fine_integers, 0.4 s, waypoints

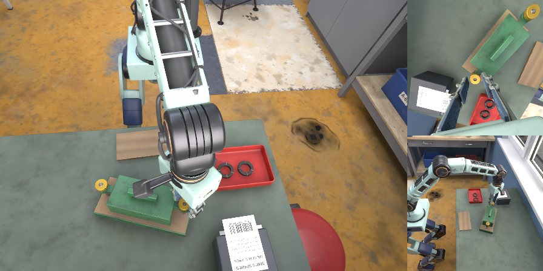R 621 49 112, 0 0 -100, -82 -57 0, 38. Base. Camera 798 14 660, -53 15 -84, 13 99 9
62066,4864,11159,27774,-14631,16,3808,0,0,0

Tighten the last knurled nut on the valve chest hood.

61980,4804,11311,31380,-1101,41,3812,-9,3,-1
